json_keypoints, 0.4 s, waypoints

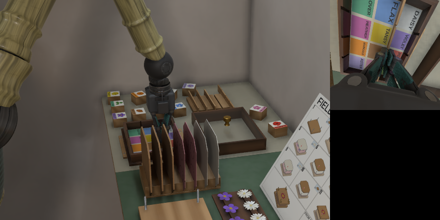R 646 -202 44, 0 0 -100, 80 -59 0, 3. Base. Camera -394 -1237 832, 64 63 -43, 69 -73 -4
{"arm": {"points": [645.7, -202.1, 164.2, 636.8, -195.5, 44.2, 655.4, -209.3, 44.3]}, "base": [0.0, 0.0, 0.000]}

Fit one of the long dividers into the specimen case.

{"arm": {"points": [646.2, -202.2, 159.0, 638.2, -196.6, 38.9, 654.4, -208.6, 39.0]}}
